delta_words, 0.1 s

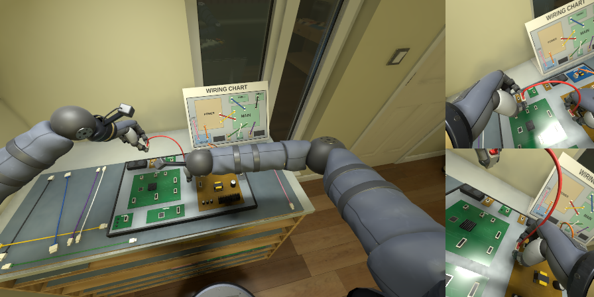R -128 523 370, -20 98 -4, -17 1 99, 8, tips 15 30 124, 15 63 125, 7 44 64, -10 41 57, -22 41 52. L -259 398 405, 31 95 6, 19 -1 -98, 7, tips 15 -32 124, 15 -64 126, 7 -45 64, -10 -42 58, -22 -41 52. Base. Camera 625, 0 71 70, 100 0 0

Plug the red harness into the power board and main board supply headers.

R right 30 down 10 near 3 tipnear 2 ccw 1 tipright 4 close 8t501511497i501490497m500500499r499501499l500501499 L down 49 away 23 tipaway 2 tipright 8 close 7t501488497i502512497m500500499r500499499l500500500
